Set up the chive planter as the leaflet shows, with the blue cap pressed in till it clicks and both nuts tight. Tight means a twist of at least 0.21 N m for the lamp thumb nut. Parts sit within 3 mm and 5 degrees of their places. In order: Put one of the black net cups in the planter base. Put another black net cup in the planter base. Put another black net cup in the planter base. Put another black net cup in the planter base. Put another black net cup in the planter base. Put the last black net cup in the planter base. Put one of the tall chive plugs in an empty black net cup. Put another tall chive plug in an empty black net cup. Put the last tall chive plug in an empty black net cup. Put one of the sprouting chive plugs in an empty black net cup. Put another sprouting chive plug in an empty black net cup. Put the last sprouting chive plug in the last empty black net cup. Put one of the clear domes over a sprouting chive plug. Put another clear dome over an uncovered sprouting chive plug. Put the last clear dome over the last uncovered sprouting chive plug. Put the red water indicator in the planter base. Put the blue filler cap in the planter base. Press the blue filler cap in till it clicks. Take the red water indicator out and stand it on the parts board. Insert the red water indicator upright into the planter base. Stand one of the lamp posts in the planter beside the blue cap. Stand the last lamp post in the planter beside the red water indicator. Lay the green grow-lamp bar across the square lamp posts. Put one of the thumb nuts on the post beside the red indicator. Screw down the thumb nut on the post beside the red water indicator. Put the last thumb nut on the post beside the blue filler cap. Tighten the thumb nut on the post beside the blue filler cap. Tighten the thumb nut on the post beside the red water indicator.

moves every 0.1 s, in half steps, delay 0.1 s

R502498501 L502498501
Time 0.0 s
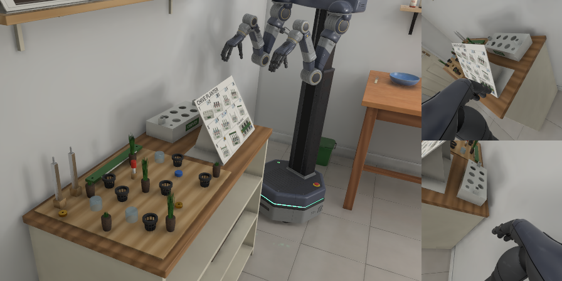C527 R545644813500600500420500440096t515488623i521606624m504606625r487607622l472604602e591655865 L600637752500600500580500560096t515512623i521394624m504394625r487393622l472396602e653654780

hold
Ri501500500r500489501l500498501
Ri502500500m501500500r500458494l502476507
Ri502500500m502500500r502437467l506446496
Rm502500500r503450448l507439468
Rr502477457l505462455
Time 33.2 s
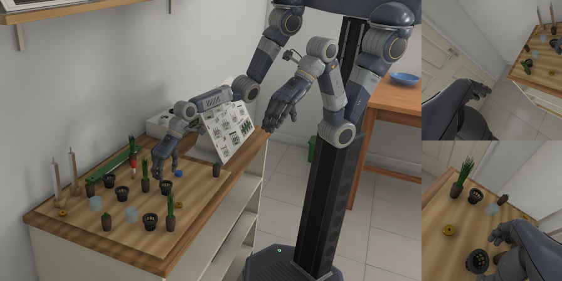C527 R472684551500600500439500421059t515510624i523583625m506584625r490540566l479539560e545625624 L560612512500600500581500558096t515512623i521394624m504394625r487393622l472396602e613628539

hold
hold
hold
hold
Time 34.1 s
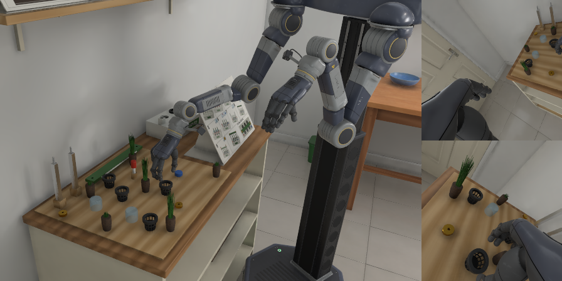C527 R472684552500600500439500421059t515510624i523583625m506584625r490540566l479539560e545625624 L560612512500600500581500558096t515512623i521394624m504394625r487393622l472396602e613628539

R500522500
R498544499
R501546498
R502538501
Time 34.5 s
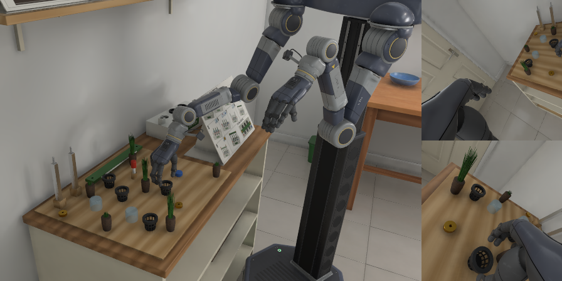C527 R472692551500600500439500421059t515510624i523583625m506584625r490540566l479539560e544624623 L560612512500600500581500558096t515512623i521394624m504394625r487393622l472396602e613628539

R502522501
hold
hold
R503498502
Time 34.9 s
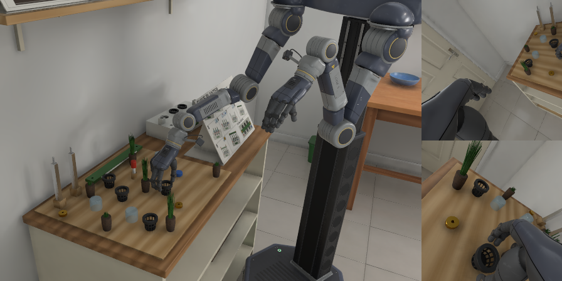C527 R472695551500600500439500421059t515510624i523583625m506584625r490540566l479539560e544624622 L560612512500600500581500558096t515512623i521394624m504394625r487393622l472396602e613628539

hold
Rt500505500i500495500m500495500
hold
Rt500505500i500495500m500495500
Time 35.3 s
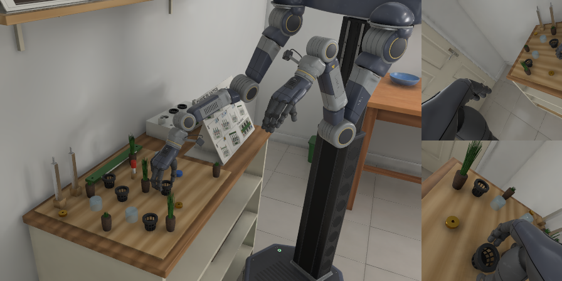C527 R472695552500600500439500421052t516513624i523580625m506580625r490540566l479539560e544624622 L560612512500600500581500558096t515512623i521394624m504394625r487393622l472396602e613628539

Rt499504500i500495500m500495500
Rt499504500i500495500m500495500
Rt500504500i500495500m500495500
Rt500501500i500499500m500499500
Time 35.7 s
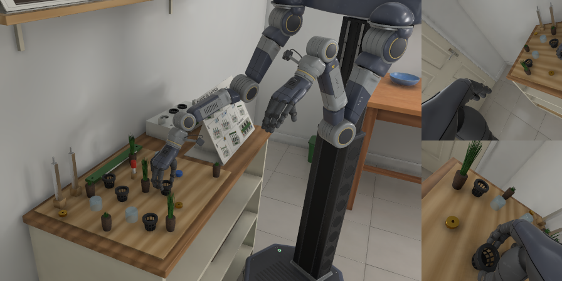C527 R472695552500600500439500421045t515515625i524575626m506575626r490540566l479539560e544624622 L560612512500600500581500558096t515512623i521394624m504394625r487393622l472396602e613628539

Rt501506499i500498499m500498499r500500499l500500499
Rt501510498i500497499m500497498r500500497l500500497
Rt501509499m500496499
R503490500t500509499i500495500m500495499r500500497l501500497
R503478500r500500497l501501498
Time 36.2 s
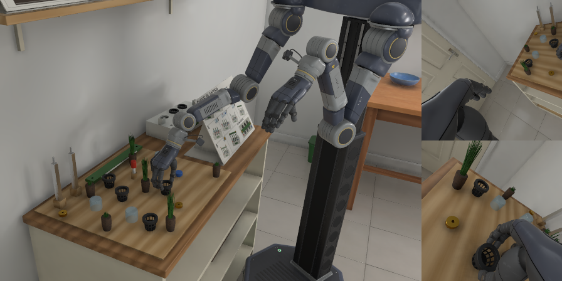C527 R472695552500600500439500421044t515517624i524576625m506576625r490540563l479539557e544624622 L560612512500600500581500558096t515512623i521394624m504394625r487393622l472396602e613628539

R500456503r500500497l501501498
R500428507500502500500i499495499r500500497l500500498
R498410513
R494402523500504500500t501509499r500500497l500500498
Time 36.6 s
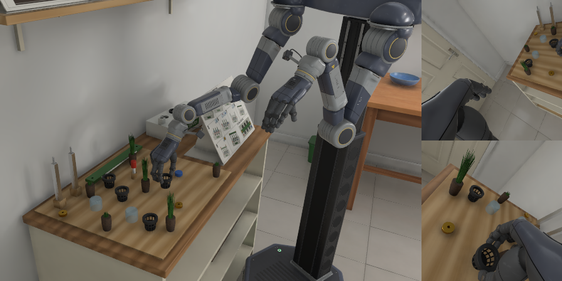C527 R471683552500600500438500421044t515516624i524575625m506575625r490540560l479540554e545626625 L560612512500600500581500558096t515512623i521394624m504394625r487393622l472396602e613628539

R489408536501504498500
R483422552501504498500
R477446567500504500500r499501499l500501498
R472474581
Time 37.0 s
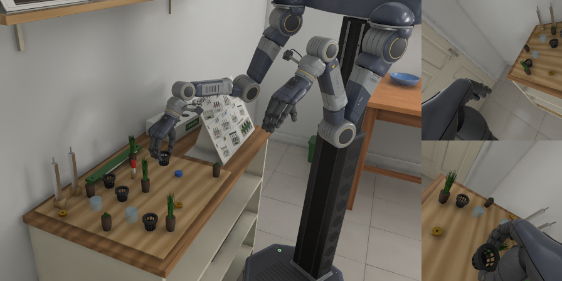C527 R468664561499600500436499423044t515516624i524575625m506575625r491540558l479540553e545626628 L560612512500600500581500558096t515512623i521394624m504394625r487393622l472396602e613628539

R471492590501502498500
R469498596501504498500r500501499l500501499
R471500600500504500500
R473498601500504500500
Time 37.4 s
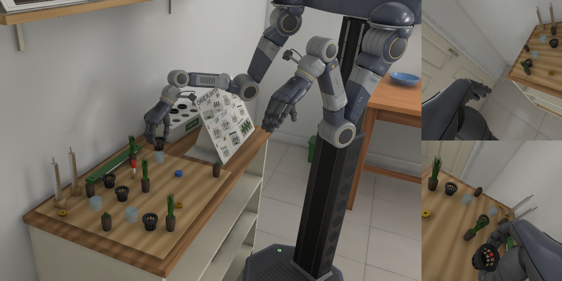C527 R461662582500600500434500425044t515516624i524575625m506575625r490541557l478542551e546627634 L560612512500600500581500558096t515512623i521394624m504394625r487393622l472396602e613628539

R476498600500504500500r500502499e494496530
R478498600500504500500
R484498602500504500500
R487498601500504500500
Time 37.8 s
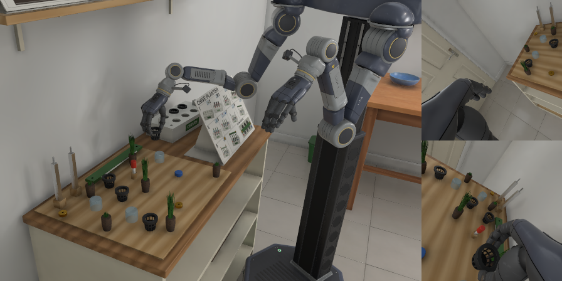C527 R455662604500600500432500427044t515516624i524575625m506575625r490543556l478542551e545626640 L560612512500600500581500558096t515512623i521394624m504394625r487393622l472396602e613628539

R492498602501504498500
R498498604503504500500
R503498603502504501500
R509498602500504500500
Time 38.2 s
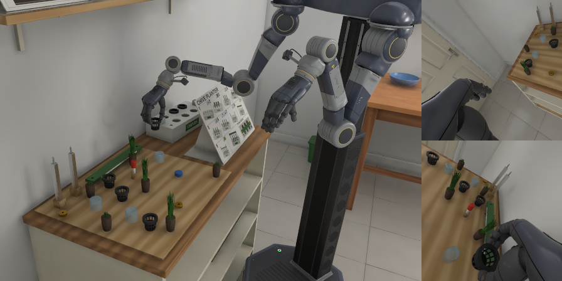C527 R453663627500600500430500429044t515516624i524575625m506575625r490543556l478542551e545625645 L560612512500600500581500558096t515512623i521394624m504394625r487393622l472396602e613628539

R514498601500504500500
R522498601500504500500
R527498600500504500500
R530498600500504500500
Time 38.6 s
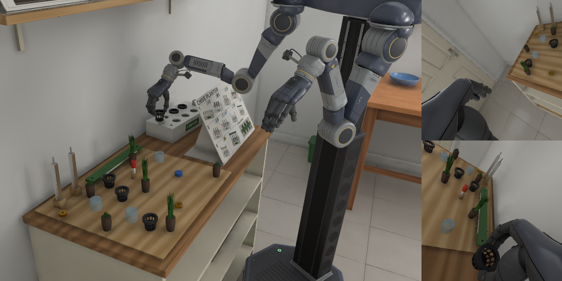C527 R457662650500600500427500431044t515516624i524575625m506575625r490543556l478542551e546625651 L560612512500600500581500558096t515512623i521394624m504394625r487393622l472396602e613628539

R534498598501504498500
R541498595503504500500
R545498593502504501500
R549498591500504500500
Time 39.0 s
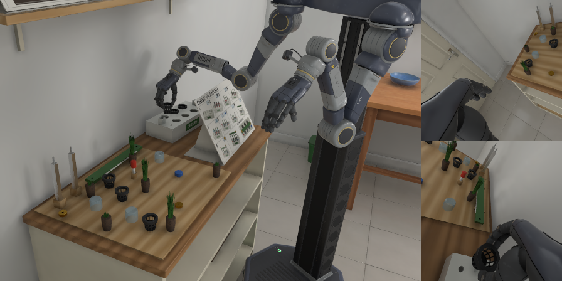C527 R464663672500600500425500434044t515516624i524575625m506575625r490543556l478542551e548624657 L560612512500600500581500558096t515512623i521394624m504394625r487393622l472396602e613628539

R551498590500504500500
R554498590501504498500
R555498588501504498500
R556500586500504500500e514488539
